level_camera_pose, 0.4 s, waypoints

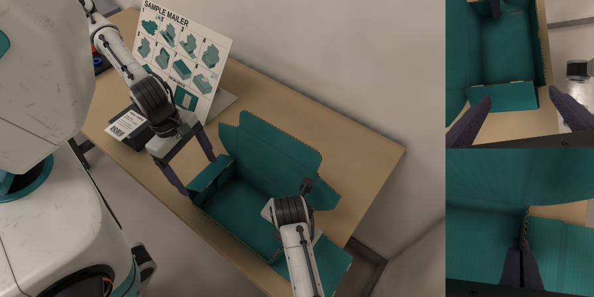R 178 772 327, 20 95 24, 77 0 -64, 2. L -65 661 440, 32 94 -11, -60 11 -79, 105. Base. Camera 790, 0 78 62, 100 0 0
R545693332520595524577500436002 L484665360532594489440511421105 B500500500

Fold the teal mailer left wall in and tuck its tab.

R544697332519596522578499437000 L474675368542586473439505421115
